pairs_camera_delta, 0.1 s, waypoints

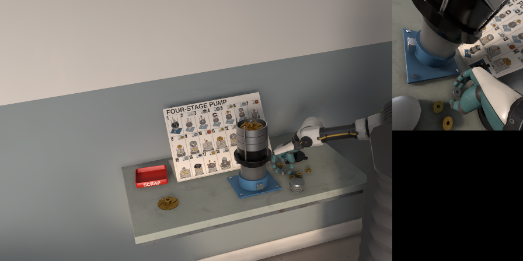R 347 160 1623, 9 90 42, -85 -15 50, 32, tips 15 23 124, 24 69 125, 6 71 125, -10 40 65, -22 39 58. Base. Camera 880, -9 -90 -43

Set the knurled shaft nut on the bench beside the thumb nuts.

position x=-3 y=-17 z=-7 rotation rx=+0.1 ry=+0.0 rz=+0.0 grip=-9 thumb thumb_x=+0 thumb_y=-1 thumb_z=+0 index index_x=+0 index_y=+2 index_z=+0 middle middle_x=+1 middle_y=+1 middle_z=+0 ring ring_x=+0 ring_y=+0 ring_z=+1 little little_x=+1 little_y=+0 little_z=+1 | base forward=+0 left=+1 turn_left=+0.0
